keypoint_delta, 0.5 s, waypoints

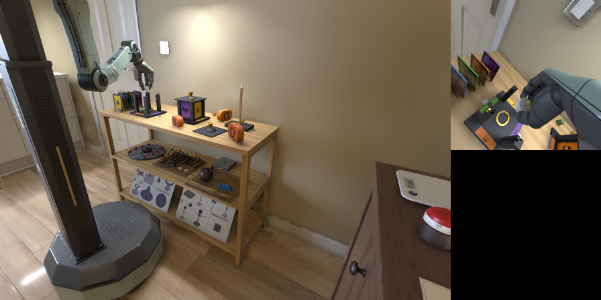R -510 228 1449, 0 100 1, 30 -1 95, 29, tips 20 30 149, 31 79 150, 8 79 150, -14 52 67. Base. Camera 1185, 1 42 91, 100 -3 0

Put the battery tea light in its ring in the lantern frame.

R500580499503500515494501486t502517496i499491498m500494498r500500500
